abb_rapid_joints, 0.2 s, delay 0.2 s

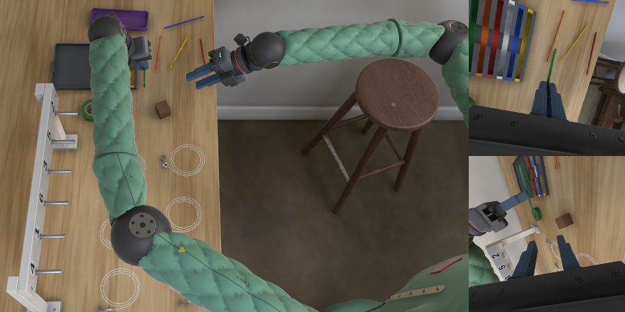R joints 84 33 -82 99 74 -40 103, 893 74 937, 46 69 -55, -30 -46 -83, 35. L joints 96 26 -97 56 117 -76 -6, 1037 142 898, 2 -41 -91, -55 -77 33, 4. Torso joints 503. Camera 251 584 2127, 31 -34 -89, -63 -77 7
T_ROB_R: MoveAbsJ [84.5,33.0,-81.6,98.7,74.4,-40.1,103.1], vmax, fine, tool0;
T_ROB_R: g_MoveTo 34.7;
T_ROB_L: MoveAbsJ [96.1,25.8,-97.1,56.4,117.3,-76.3,-5.7], vmax, fine, tool0;
T_ROB_L: g_MoveTo 3.6;
Set_torso [503.4];

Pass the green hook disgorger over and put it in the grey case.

T_ROB_L: MoveAbsJ [96.2,19.9,-102.6,46.8,107.2,-72.6,-11.3], vmax, fine, tool0;
T_ROB_L: g_MoveTo 0.1;
